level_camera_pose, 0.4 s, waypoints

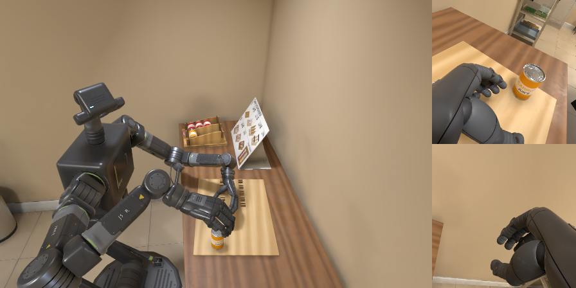R 23 647 545, 41 91 -9, 89 -42 -20, 24, tips 16 27 124, 21 67 125, 4 66 125, -13 67 121, -28 69 109. L 28 961 917, -56 63 -54, -73 -7 68, 74, tips 15 -2 124, 21 -91 125, 4 -91 126, -12 -92 122, -27 -92 108. Base. Camera 1843, 1 56 83, 100 -1 0
R506662386541591491589458480024t500500500i500500500m500500500r500500500l500500500 L507740479444563446427493568074t500500500i500500500m500500500r500500500l500500500 B500500500

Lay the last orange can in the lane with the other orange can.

Rl500499500 L511743453430541441436500577073l500498500
